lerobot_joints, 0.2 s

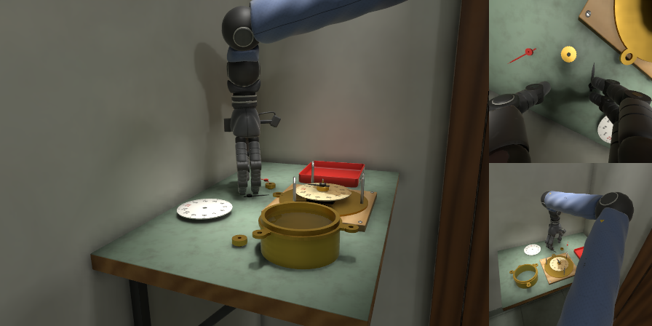R joints 115 4 -117 77 -71 30 -4, 855 94 29, 0 0 -100, -97 24 0, 72, tips 0 -48 176, 15 47 178, -15 47 178. Torso joints 450. Base. Camera 41 374 279, 92 -31 -23, -33 -94 -3
{"j1.pos": 115.2, "j2.pos": 4.3, "j3.pos": -116.9, "j4.pos": 77.4, "j5.pos": -71.1, "j6.pos": 29.7, "j7.pos": -4.0, "grip.pos": 47, "thumb_x.pos": 0.0, "thumb_y.pos": -48.0, "thumb_z.pos": 176.3, "index_x.pos": 15.2, "index_y.pos": 46.9, "index_z.pos": 178.2, "middle_x.pos": -15.2, "middle_y.pos": 46.7, "middle_z.pos": 178.0, "t1.pos": 449.6, "forward.pos": 0.0, "left.pos": 0.0, "turn_left.pos": 0.0}

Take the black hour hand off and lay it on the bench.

{"j1.pos": 117.7, "j2.pos": 4.1, "j3.pos": -117.5, "j4.pos": 77.3, "j5.pos": -71.3, "j6.pos": 32.3, "j7.pos": -12.2, "grip.pos": 36, "thumb_x.pos": 0.0, "thumb_y.pos": -39.0, "thumb_z.pos": 165.3, "index_x.pos": 15.2, "index_y.pos": 34.9, "index_z.pos": 160.2, "middle_x.pos": -15.2, "middle_y.pos": 34.7, "middle_z.pos": 160.1, "t1.pos": 449.7, "forward.pos": 0.0, "left.pos": 0.0, "turn_left.pos": 0.0}
